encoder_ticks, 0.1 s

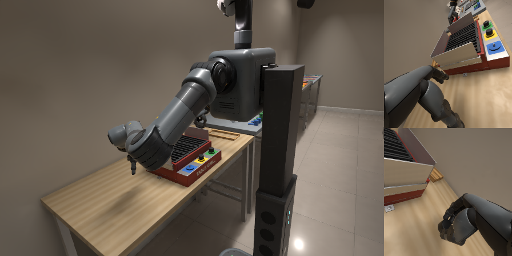R joints 6 47 -7 86 63 -53 -26, 558 -428 133, 0 0 -100, 91 42 0, 21, tips 16 25 123, 25 62 124, 6 63 124, -14 43 56. L joints -1 62 -23 118 70 -50 -27, 463 252 168, 0 0 -100, -57 82 0, 96, tips 17 13 122, 29 -105 124, 6 -107 125, -13 -40 66. Torso joints 874. Base. Camera -296 809 656, 57 -75 -33, -81 -58 -6
2112,2578,1965,3027,2761,1442,1747,21,16,25,123,25,62,124,6,63,124,-14,43,56,2038,2749,1786,3386,2844,1476,1738,96,17,13,122,29,-105,124,6,-107,125,-13,-40,66,874,0,0,2048

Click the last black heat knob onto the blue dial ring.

2073,2599,1981,3069,2817,1422,1675,6,17,35,121,24,56,123,6,58,122,-13,43,56,2036,2749,1787,3387,2844,1477,1739,96,17,13,121,29,-106,124,6,-107,125,-13,-40,67,874,0,0,2048
